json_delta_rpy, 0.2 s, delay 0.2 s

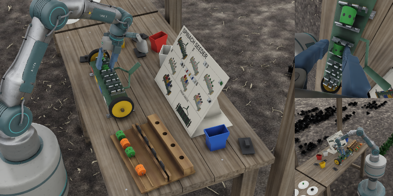R 553 88 108, -29 12 -95, 88 -36 -31, 42. Base. Camera -283 -1196 1196, 48 59 -64, 75 -66 -5

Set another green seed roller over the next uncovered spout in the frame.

{"arm": {"position": {"x": -6.7, "y": -16.7, "z": 22.6}, "rotation": {"roll": -0.3, "pitch": -1.0, "yaw": 0.5}}}
